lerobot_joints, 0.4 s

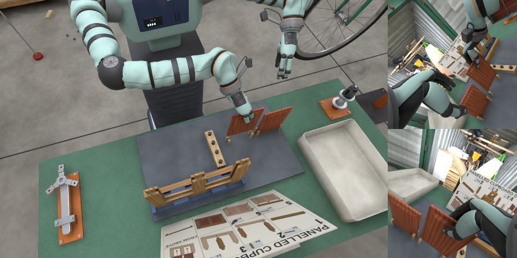R joints 92 14 -73 82 73 -84 123, 503 170 201, 0 34 -94, 100 0 0, 7, tips 13 28 104, 17 48 105, 3 47 105. L joints 19 71 11 133 99 -93 54, 416 299 280, 18 -6 -98, -92 34 -19, 46, tips 13 -10 105, 18 -69 105, 3 -69 105. Torso joints 291. Base. Camera 815 -98 832, -44 12 -89, 29 96 -2
{"right_j1.pos": 92.3, "right_j2.pos": 14.3, "right_j3.pos": -73.4, "right_j4.pos": 82.1, "right_j5.pos": 73.4, "right_j6.pos": -83.6, "right_j7.pos": 123.3, "right_grip.pos": 9, "right_thumb_x.pos": 12.7, "right_thumb_y.pos": 27.8, "right_thumb_z.pos": 104.2, "right_index_x.pos": 17.1, "right_index_y.pos": 47.6, "right_index_z.pos": 105.2, "right_middle_x.pos": 3.1, "right_middle_y.pos": 47.5, "right_middle_z.pos": 105.5, "left_j1.pos": 19.0, "left_j2.pos": 71.4, "left_j3.pos": 11.3, "left_j4.pos": 133.0, "left_j5.pos": 98.9, "left_j6.pos": -92.9, "left_j7.pos": 53.8, "left_grip.pos": 57, "left_thumb_x.pos": 12.5, "left_thumb_y.pos": -10.1, "left_thumb_z.pos": 104.6, "left_index_x.pos": 18.0, "left_index_y.pos": -69.0, "left_index_z.pos": 105.4, "left_middle_x.pos": 3.1, "left_middle_y.pos": -69.0, "left_middle_z.pos": 105.2, "t1.pos": 290.6, "forward.pos": 0.0, "left.pos": 0.0, "turn_left.pos": 0.0}

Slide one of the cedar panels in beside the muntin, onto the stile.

{"right_j1.pos": 92.8, "right_j2.pos": 19.2, "right_j3.pos": -71.3, "right_j4.pos": 84.3, "right_j5.pos": 76.5, "right_j6.pos": -83.7, "right_j7.pos": 119.4, "right_grip.pos": 0, "right_thumb_x.pos": 13.9, "right_thumb_y.pos": 41.2, "right_thumb_z.pos": 99.7, "right_index_x.pos": 16.8, "right_index_y.pos": 40.0, "right_index_z.pos": 102.5, "right_middle_x.pos": 3.5, "right_middle_y.pos": 41.9, "right_middle_z.pos": 102.8, "left_j1.pos": 19.1, "left_j2.pos": 71.5, "left_j3.pos": 11.2, "left_j4.pos": 133.1, "left_j5.pos": 98.9, "left_j6.pos": -92.9, "left_j7.pos": 54.0, "left_grip.pos": 58, "left_thumb_x.pos": 12.5, "left_thumb_y.pos": -10.2, "left_thumb_z.pos": 104.6, "left_index_x.pos": 18.0, "left_index_y.pos": -68.9, "left_index_z.pos": 105.4, "left_middle_x.pos": 3.2, "left_middle_y.pos": -69.3, "left_middle_z.pos": 105.2, "t1.pos": 290.7, "forward.pos": 0.0, "left.pos": -0.1, "turn_left.pos": 0.0}
